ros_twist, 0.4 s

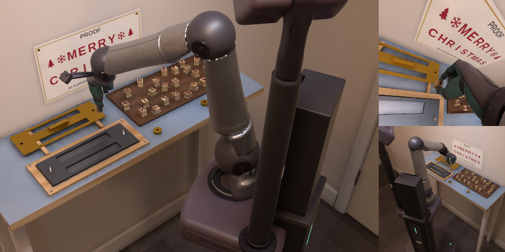R 512 -57 79, -4 2 -100, 74 -68 -4, 5, tips 15 32 124, 16 60 125, 7 45 63, -10 43 56, -22 42 51. Base. Camera -205 874 1013, 31 -68 -66, -90 -43 2

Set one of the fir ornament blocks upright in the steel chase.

twist: {linear: {x: 0.015, y: 0.003, z: -0.001}, angular: {x: 0.01, y: 0.02, z: 1.14}}
gripper: {position: 0.000}
thumb: {thumb_x: 0.000, thumb_y: 0.000, thumb_z: 0.000}
index: {index_x: 0.000, index_y: 0.000, index_z: 0.000}
middle: {middle_x: 0.000, middle_y: 0.000, middle_z: 0.000}
ring: {ring_x: 0.000, ring_y: 0.000, ring_z: 0.000}
little: {little_x: 0.000, little_y: 0.000, little_z: 0.000}
cmd_vel: {linear: {x: 0.000, y: 0.000}, angular: {z: 0.000}}
